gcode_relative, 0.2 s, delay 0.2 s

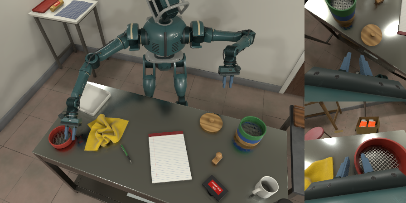R 678 -585 46, 75 -13 -64, -17 -99 0, 34. L 426 361 184, 41 0 -91, 0 -100 0, 26. Base. Camera 1321 -44 1162, -63 -4 -78, 0 100 -5

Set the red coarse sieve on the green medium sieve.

G4 P0
